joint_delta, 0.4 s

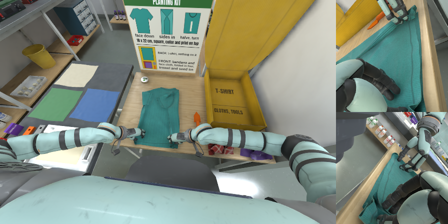R joints 42 41 -81 113 56 -35 4, 274 3 798, 1 17 -99, 7 98 17, 9, tips 13 28 105, 18 49 106, 3 51 106. L joints 15 68 -59 125 42 -37 24, 279 196 794, 1 -2 -100, -58 82 -2, 20, tips 12 -23 104, 17 -56 105, 4 -56 105. Torso joints 303. Base. Head 7 55. Camera 96 9 1416, 51 7 -86, 12 -99 -1

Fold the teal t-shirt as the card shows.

R499509496500503511489491t499507500i500493499m500491500 L499499500498499501499483t501490498i500507498m500505498 B500500500
